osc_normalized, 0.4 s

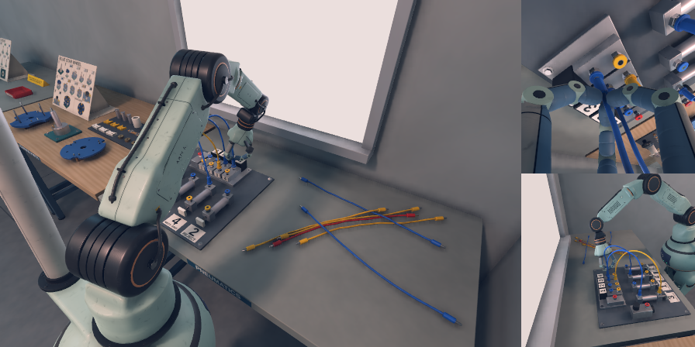R 542 231 100, -17 32 -93, -44 82 37, 6, tips 0 -16 132, 7 3 134, -9 3 134. Base. Camera -120 -369 693, 65 46 -60, 57 -82 -1

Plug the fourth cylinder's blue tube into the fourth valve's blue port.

[0.008, 0.000, -0.053, 0.000, 0.000, 0.000, 0.99, 0.000, 0.035, 0.006, 0.008, 0.007, 0.008, -0.005, 0.010, 0.006, 0.000, 0.000, 0.000]
